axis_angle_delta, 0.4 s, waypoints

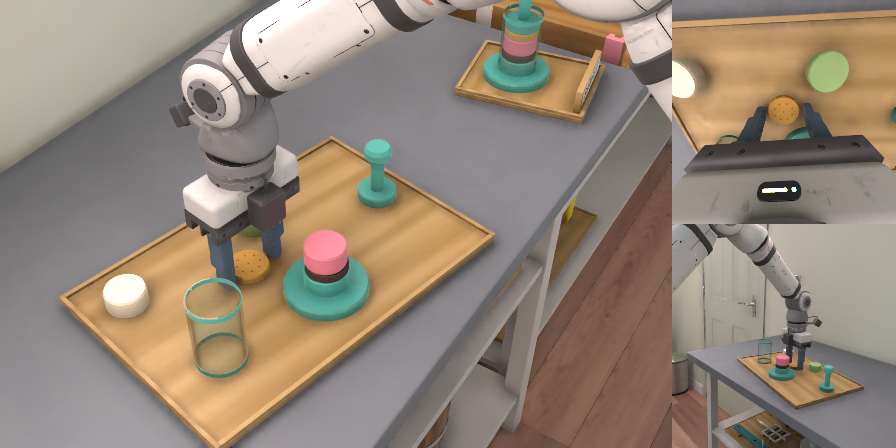R 630 120 24, 1 0 -100, 0 -100 0, 54. Camera 101 543 675, 51 -54 -67, -73 -68 -1

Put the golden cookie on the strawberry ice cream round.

position: 0.0 0.0 0.1; rotation: 0.32 -0.94 -0.11 0.1; gripper: 4.2
